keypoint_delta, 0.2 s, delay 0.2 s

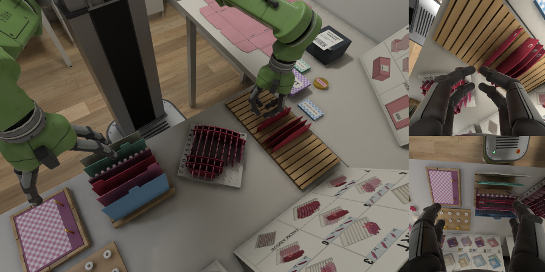R -234 425 177, 0 100 0, 78 0 62, 126, tips 18 -74 147, 18 74 147, -18 74 147, -18 -74 147. L 194 549 427, -4 99 -10, 95 1 -31, 6, tips 18 11 146, 18 -11 147, -18 -11 147, -18 11 147. Base. Camera 654, 3 86 51, 100 -4 0

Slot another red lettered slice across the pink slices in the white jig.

R500500500 L562513516483499492494500523t500500500i500500500m500500500r500500500 B500500500
